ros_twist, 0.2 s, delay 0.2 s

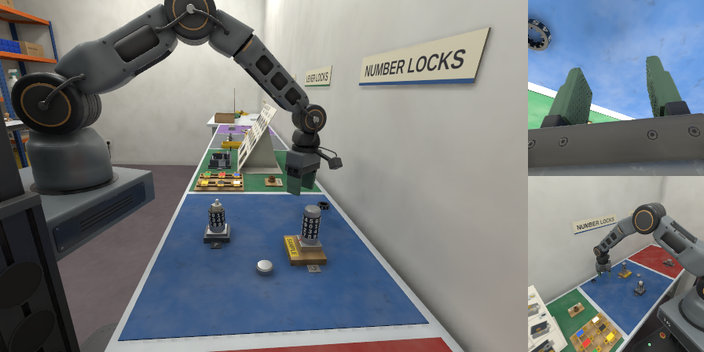R 290 -481 87, 0 1 -100, -87 49 1, 58. Base. Camera -374 -503 338, 93 18 -32, 20 -98 5

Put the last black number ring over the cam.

twist: {linear: {x: 0.109, y: -0.112, z: -0.089}, angular: {x: -0.03, y: 0.00, z: 1.27}}
gripper: {position: 0.058}
cmd_vel: {linear: {x: 0.000, y: 0.000}, angular: {z: 0.00}}
